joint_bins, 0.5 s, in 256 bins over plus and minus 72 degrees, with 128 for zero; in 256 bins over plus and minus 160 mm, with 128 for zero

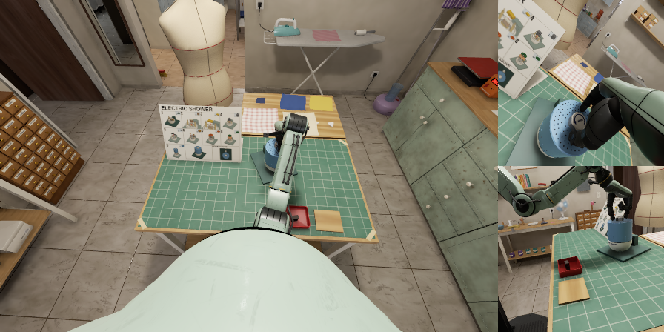R joints 14 29 89 10 -83 -16, 734 -107 1056, 0 -1 -100, 100 6 0, 30, tips 19 22 149, 20 90 150, 8 52 90, -13 49 79. Torso joints 780. Camera 102 3 1750, 58 3 -81, 5 -100 0

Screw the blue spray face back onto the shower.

137 146 96 166 110 54 68 128 128 128 128 128 128 128 128 128 128 128 128 128
